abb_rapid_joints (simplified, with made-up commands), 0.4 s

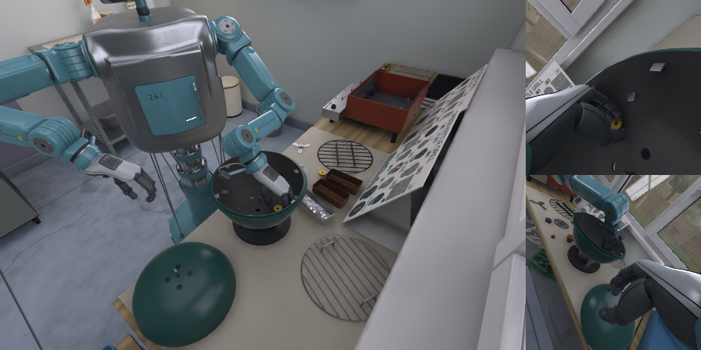R joints 105 54 -108 113 88 -35 3, 479 -139 1003, 6 8 -99, 54 84 10, 33, tips 15 23 124, 23 71 125, 7 71 125. L joints 55 21 -54 88 9 -99 82, 584 196 903, 6 3 -100, -76 -65 -7, 20, tips 15 -30 124, 24 -64 125, 6 -67 124. Torso joints 326. Base. Camera 1033 8 1492, -69 23 -68, 37 93 -5
T_ROB_R: MoveAbsJ [105.1,53.9,-108.4,113.4,88.3,-34.9,2.6], v10, fine, tool0;
T_ROB_R: g_MoveTo 33.1;
T_ROB_R: Set_thumb [14.6,22.9,124.1];
T_ROB_R: Set_index [23.3,70.9,125.3];
T_ROB_R: Set_middle [6.9,71.0,124.9];
T_ROB_L: MoveAbsJ [54.9,21.4,-54.0,88.1,8.8,-99.1,82.3], v10, fine, tool0;
T_ROB_L: g_MoveTo 20.4;
T_ROB_L: Set_thumb [15.3,-30.2,124.0];
T_ROB_L: Set_index [23.9,-64.1,125.2];
T_ROB_L: Set_middle [6.4,-67.0,124.4];
Set_torso [325.7];
Set_base [0.0,0.0,0.0];

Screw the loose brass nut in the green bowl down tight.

T_ROB_R: MoveAbsJ [105.1,53.9,-108.3,113.4,88.5,-35.0,2.5], v10, fine, tool0;
T_ROB_R: g_MoveTo 32.8;
T_ROB_R: Set_thumb [14.7,22.8,124.1];
T_ROB_R: Set_index [23.3,71.2,125.3];
T_ROB_R: Set_middle [6.9,71.1,124.8];
T_ROB_L: MoveAbsJ [55.1,34.2,-56.7,96.0,24.2,-76.5,54.7], v150, fine, tool0;
T_ROB_L: g_MoveTo 1.3;
T_ROB_L: Set_thumb [16.6,-47.3,118.7];
T_ROB_L: Set_index [22.7,-54.9,123.0];
T_ROB_L: Set_middle [6.0,-58.4,122.3];
Set_torso [324.8];
Set_base [0.0,0.1,0.0];
